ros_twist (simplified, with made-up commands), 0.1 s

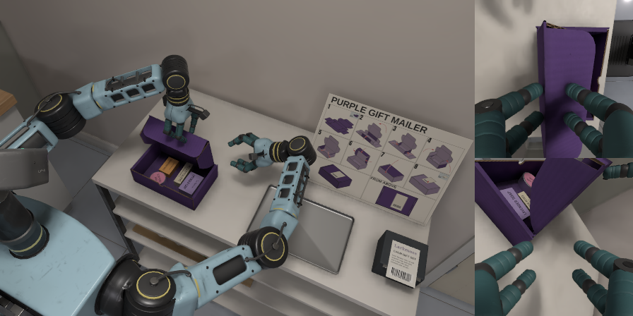R 597 -166 138, -3 87 -50, 57 42 70, 43, tips 19 -30 131, 19 29 131, -19 30 131, -19 -29 131. L 538 -14 212, 0 0 -100, -100 2 0, 23, tips 19 20 131, 19 -20 131, -19 -20 131, -19 19 130. Base. Camera -44 -445 1029, 56 24 -80, 44 -90 3

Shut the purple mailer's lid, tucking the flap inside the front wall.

right_twist: {linear: {x: 0.051, y: 0.052, z: -0.028}, angular: {x: -0.30, y: -0.51, z: 0.29}}
right_gripper: {position: 0.044}
right_thumb: {thumb_x: 0.000, thumb_y: 0.000, thumb_z: 0.000}
right_index: {index_x: 0.000, index_y: 0.000, index_z: 0.000}
right_middle: {middle_x: 0.000, middle_y: 0.000, middle_z: 0.000}
right_ring: {ring_x: 0.000, ring_y: 0.000, ring_z: 0.000}
left_twist: {linear: {x: 0.000, y: 0.000, z: 0.000}, angular: {x: 0.00, y: 0.00, z: 0.00}}
left_gripper: {position: 0.024}
left_thumb: {thumb_x: 0.000, thumb_y: 0.012, thumb_z: -0.005}
left_index: {index_x: 0.000, index_y: 0.000, index_z: 0.000}
left_middle: {middle_x: 0.000, middle_y: 0.000, middle_z: 0.000}
left_ring: {ring_x: 0.000, ring_y: 0.000, ring_z: 0.000}
cmd_vel: {linear: {x: 0.000, y: 0.000}, angular: {z: 0.00}}
